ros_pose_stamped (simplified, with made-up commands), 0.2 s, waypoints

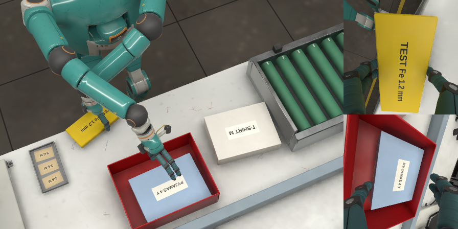R 737 -24 144, 48 16 -86, 82 27 51, 123, tips 0 -71 145, 12 70 147, -12 70 146. L 408 -168 17, 1 0 -100, 94 35 1, 96, tips 0 60 145, 12 -52 147, -12 -52 147. Camera 1338 -212 1767, -42 16 -89, 39 92 -2
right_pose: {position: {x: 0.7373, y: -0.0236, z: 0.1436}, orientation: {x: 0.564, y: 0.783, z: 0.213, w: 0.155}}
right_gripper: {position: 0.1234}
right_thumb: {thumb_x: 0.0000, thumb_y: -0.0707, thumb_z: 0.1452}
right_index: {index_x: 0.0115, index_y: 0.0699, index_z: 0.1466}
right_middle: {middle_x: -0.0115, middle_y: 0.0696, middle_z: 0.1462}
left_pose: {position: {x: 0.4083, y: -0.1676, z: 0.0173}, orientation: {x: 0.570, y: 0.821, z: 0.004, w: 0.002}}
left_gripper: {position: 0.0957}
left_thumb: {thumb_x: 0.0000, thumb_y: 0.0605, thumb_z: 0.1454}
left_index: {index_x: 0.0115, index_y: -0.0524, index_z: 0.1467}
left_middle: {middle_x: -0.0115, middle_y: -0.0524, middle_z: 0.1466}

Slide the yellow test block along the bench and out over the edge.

right_pose: {position: {x: 0.7367, y: -0.0234, z: 0.1425}, orientation: {x: 0.562, y: 0.782, z: 0.220, w: 0.155}}
right_gripper: {position: 0.1221}
right_thumb: {thumb_x: 0.0000, thumb_y: -0.0707, thumb_z: 0.1451}
right_index: {index_x: 0.0115, index_y: 0.0705, index_z: 0.1464}
right_middle: {middle_x: -0.0115, middle_y: 0.0695, middle_z: 0.1463}
left_pose: {position: {x: 0.4067, y: -0.1673, z: 0.0208}, orientation: {x: 0.574, y: 0.819, z: 0.004, w: -0.002}}
left_gripper: {position: 0.0963}
left_thumb: {thumb_x: 0.0000, thumb_y: 0.0620, thumb_z: 0.1454}
left_index: {index_x: 0.0115, index_y: -0.0529, index_z: 0.1472}
left_middle: {middle_x: -0.0115, middle_y: -0.0530, middle_z: 0.1471}
